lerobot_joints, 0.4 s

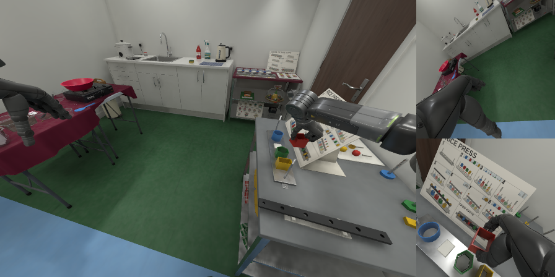R joints 112 52 -111 79 -115 95 -53, 579 -469 146, 22 -2 -97, -13 -99 -1, 44, tips 16 19 124, 24 78 125, 6 78 125, -11 43 56, -22 42 51. L joints 97 67 -49 103 78 -100 30, 473 370 324, 0 0 -100, -100 0 0, 96, tips 15 12 123, 21 -106 124, 4 -106 125, -13 -107 122, -28 -104 102. Torso joints 228. Base. Head -6 33. Camera 134 -9 527, 78 -8 -62, -10 -100 1
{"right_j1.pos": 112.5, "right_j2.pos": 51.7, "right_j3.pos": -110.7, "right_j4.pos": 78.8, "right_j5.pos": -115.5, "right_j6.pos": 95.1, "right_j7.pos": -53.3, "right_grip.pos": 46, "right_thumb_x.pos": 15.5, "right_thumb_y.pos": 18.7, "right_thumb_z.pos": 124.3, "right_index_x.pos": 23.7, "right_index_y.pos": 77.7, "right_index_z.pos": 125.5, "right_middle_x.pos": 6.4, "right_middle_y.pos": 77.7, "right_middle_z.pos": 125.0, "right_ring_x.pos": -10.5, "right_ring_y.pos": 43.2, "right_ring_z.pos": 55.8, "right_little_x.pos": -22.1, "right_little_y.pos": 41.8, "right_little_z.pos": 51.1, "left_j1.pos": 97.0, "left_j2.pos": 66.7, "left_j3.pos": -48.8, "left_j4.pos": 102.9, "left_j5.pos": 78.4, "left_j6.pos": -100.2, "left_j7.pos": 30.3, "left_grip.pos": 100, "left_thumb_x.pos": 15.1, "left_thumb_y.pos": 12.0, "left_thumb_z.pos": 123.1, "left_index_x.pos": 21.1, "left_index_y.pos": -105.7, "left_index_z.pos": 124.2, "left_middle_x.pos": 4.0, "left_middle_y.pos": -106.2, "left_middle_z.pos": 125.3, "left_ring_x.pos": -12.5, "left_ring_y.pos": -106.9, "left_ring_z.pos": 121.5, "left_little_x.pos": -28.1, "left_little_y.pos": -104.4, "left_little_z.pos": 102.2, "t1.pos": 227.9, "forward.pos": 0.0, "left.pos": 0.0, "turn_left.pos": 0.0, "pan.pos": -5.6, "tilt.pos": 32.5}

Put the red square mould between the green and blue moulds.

{"right_j1.pos": 103.8, "right_j2.pos": 30.5, "right_j3.pos": -109.2, "right_j4.pos": 43.1, "right_j5.pos": -111.8, "right_j6.pos": 93.8, "right_j7.pos": -56.8, "right_grip.pos": 30, "right_thumb_x.pos": 16.8, "right_thumb_y.pos": 35.3, "right_thumb_z.pos": 121.3, "right_index_x.pos": 23.0, "right_index_y.pos": 69.0, "right_index_z.pos": 124.4, "right_middle_x.pos": 5.9, "right_middle_y.pos": 69.2, "right_middle_z.pos": 123.0, "right_ring_x.pos": -10.3, "right_ring_y.pos": 42.9, "right_ring_z.pos": 55.7, "right_little_x.pos": -21.4, "right_little_y.pos": 41.1, "right_little_z.pos": 51.4, "left_j1.pos": 97.0, "left_j2.pos": 66.8, "left_j3.pos": -48.8, "left_j4.pos": 103.1, "left_j5.pos": 78.5, "left_j6.pos": -100.2, "left_j7.pos": 30.3, "left_grip.pos": 100, "left_thumb_x.pos": 15.1, "left_thumb_y.pos": 12.0, "left_thumb_z.pos": 123.1, "left_index_x.pos": 21.1, "left_index_y.pos": -105.7, "left_index_z.pos": 124.2, "left_middle_x.pos": 4.0, "left_middle_y.pos": -106.2, "left_middle_z.pos": 125.3, "left_ring_x.pos": -12.5, "left_ring_y.pos": -106.9, "left_ring_z.pos": 121.5, "left_little_x.pos": -28.1, "left_little_y.pos": -104.4, "left_little_z.pos": 102.2, "t1.pos": 227.9, "forward.pos": 0.1, "left.pos": 0.1, "turn_left.pos": 0.0, "pan.pos": -5.6, "tilt.pos": 32.5}
